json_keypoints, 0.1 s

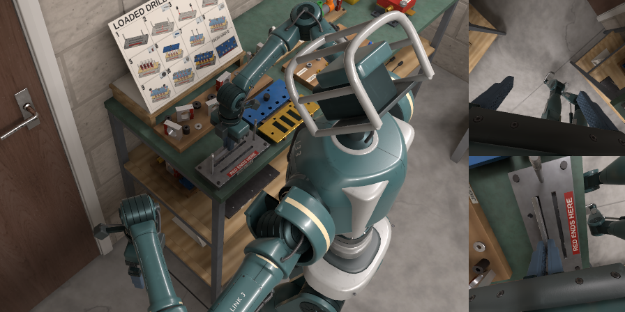R 393 -85 67, 0 -1 -100, -99 16 0, 5. L 303 383 186, 0 0 -100, 39 -92 0, 110. Base. Camera -129 747 1286, 31 -52 -79, -83 -56 4
{"right": {"points": [392.3, -84.2, 186.9, 405.0, -87.5, 66.9, 380.1, -83.4, 66.8]}, "left": {"points": [302.5, 382.4, 306.1, 328.2, 322.9, 186.0, 277.2, 442.5, 186.2]}, "base": [0.0, 0.0, 0.000]}

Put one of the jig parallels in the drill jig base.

{"right": {"points": [392.0, -83.7, 183.7, 402.1, -86.3, 63.8, 382.4, -83.2, 63.7]}, "left": {"points": [302.4, 382.5, 305.6, 328.1, 322.9, 185.6, 277.1, 442.5, 185.7]}, "base": [-0.1, -0.1, 0.000]}
